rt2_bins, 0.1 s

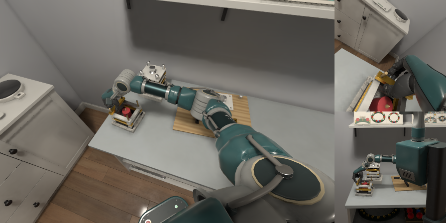R 628 17 110, -3 6 -100, 73 68 2, 13, tips 14 32 125, 22 60 127, 3 60 126, -10 40 66, -21 39 60. Base. Head -26 54. Camera 121 -35 672, 53 -26 -81, -44 -90 0

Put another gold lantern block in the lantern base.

0 128 128 126 128 128 128 253 128 128 128 128 128 128 128 128 128 128 128 128 128 128 128 128 128 128 128 128
